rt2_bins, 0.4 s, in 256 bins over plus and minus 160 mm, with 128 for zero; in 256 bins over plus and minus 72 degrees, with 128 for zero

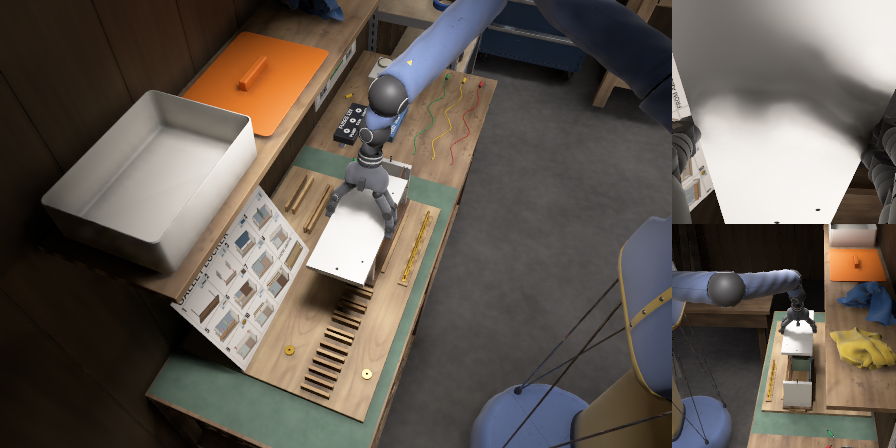R 782 -186 272, 5 26 -96, -99 17 0, 144, tips 0 -84 178, 15 83 178, -15 83 179. Base. Camera 660 635 1332, 14 -59 -79, -98 -21 -1

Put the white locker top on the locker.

0 121 57 122 128 128 128 39 128 128 128 128 128 128 128 128 128 128 128 128
